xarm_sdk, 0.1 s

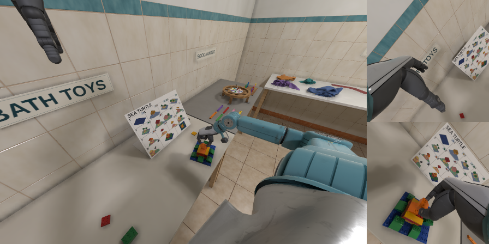R 400 -442 110, -1 0 -100, 93 37 -1, 15, tips 15 26 124, 15 67 125, 7 44 63. L 472 -32 598, 0 0 -100, -100 0 0, 96, tips 15 12 123, 21 -106 124, 4 -106 125. Base. Camera 110 -55 635, 61 -50 -62, -63 -77 0
right.set_servo_cartesian([400.3, -442.5, 110.3, -179.5, 0.0, 111.5])
right.set_gripper_position(131)
right.move_thumb(15.4, 25.8, 124.0)
right.move_index(14.8, 66.9, 125.2)
right.move_middle(6.9, 44.2, 63.0)
left.set_servo_cartesian([472.0, -32.3, 598.2, -180.0, -0.1, -90.0])
left.set_gripper_position(850)
left.move_thumb(15.2, 12.0, 123.1)
left.move_index(21.2, -105.7, 124.2)
left.move_middle(4.1, -106.2, 125.3)
base.move(0.0, 0.0, 0.0)

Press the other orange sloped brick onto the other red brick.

right.set_servo_cartesian([407.9, -461.6, 101.3, -179.5, 0.0, 118.5])
right.set_gripper_position(3)
right.move_thumb(16.3, 39.3, 120.9)
right.move_index(16.9, 53.2, 121.3)
right.move_middle(6.9, 44.2, 62.9)
left.set_servo_cartesian([472.0, -32.0, 598.3, -180.0, -0.1, -90.0])
